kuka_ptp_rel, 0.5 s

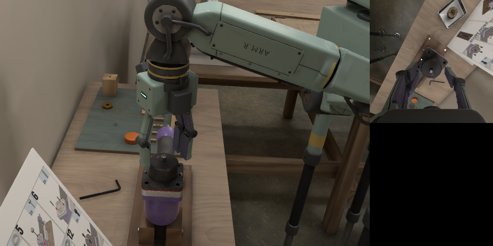R joints -70 115 74 90 64 104 49, 690 161 219, 0 0 -100, 97 24 0, 62. Torso joints 580. Camera 898 758 666, -32 -79 -52, -94 34 6

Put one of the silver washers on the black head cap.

PTP_REL {A1 0.97, A2 3.36, A3 -2.07, A4 2.39, A5 -4.24, A6 0.03, A7 -10.53}
GRIP(22.7)
